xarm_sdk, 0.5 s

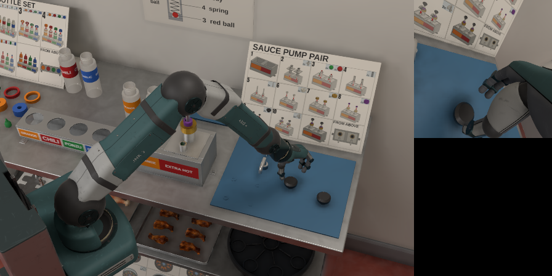R 681 -69 68, 0 0 -100, 99 -13 0, 55, tips 15 12 125, 21 82 125, 4 83 126. Base. Camera -166 -826 1350, 41 57 -71, 80 -61 -3
arm.set_servo_cartesian([680.8, -68.7, 68.1, -180.0, 0.1, 82.4])
arm.set_gripper_position(491)
arm.move_thumb(15.1, 11.9, 124.8)
arm.move_index(20.9, 82.2, 125.5)
arm.move_middle(4.1, 82.6, 125.8)
base.move(0.0, 0.0, 0.0)

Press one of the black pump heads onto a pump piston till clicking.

arm.set_servo_cartesian([680.8, -68.7, 38.8, -179.9, 0.1, 82.4])
arm.set_gripper_position(492)
arm.move_thumb(15.1, 12.2, 124.8)
arm.move_index(20.8, 82.7, 125.4)
arm.move_middle(4.2, 82.7, 125.8)
